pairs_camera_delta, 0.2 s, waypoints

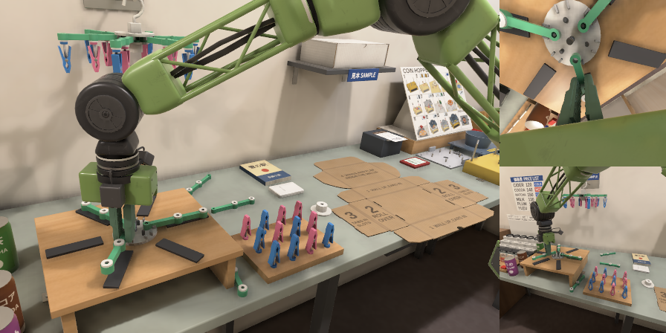R -219 131 637, -7 92 39, 100 6 2, 9. Base. Camera 497, 7 -92 -40

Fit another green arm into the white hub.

position x=+0 y=+4 z=+2 grip=-9 | base forward=+0 left=+0 turn_left=+0.0
